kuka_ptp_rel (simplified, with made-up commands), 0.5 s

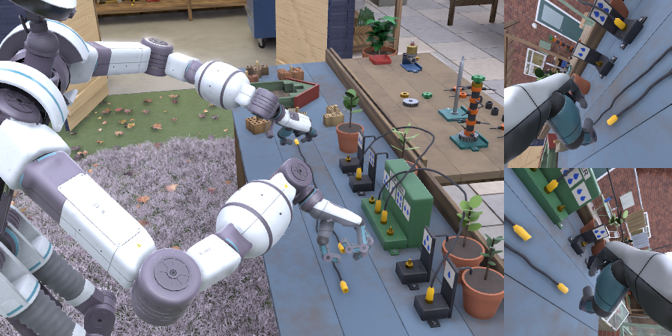R joints 72 39 -62 100 11 -89 43, 792 -253 89, 4 -50 -87, 100 -4 7, 14, tips 24 34 133, 26 83 135, 9 54 93. L joints 87 58 -82 98 23 -70 49, 791 436 88, 4 49 -87, -100 -3 -7, 14, tips 24 -34 133, 26 -82 135, 9 -55 93. Torso joints 483. Base. Camera 468 -1301 954, 8 87 -48, 99 -11 -4

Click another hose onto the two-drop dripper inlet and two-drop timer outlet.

R: PTP_REL {A1 -1.29, A2 -0.61, A3 -2.76, A4 -3.15, A5 -1.97, A6 3.10, A7 0.22}
R: GRIP(14.6)
L: PTP_REL {A1 -1.65, A2 -1.75, A3 -2.47, A4 -3.03, A5 -2.80, A6 1.90, A7 0.07}
L: GRIP(14.4)
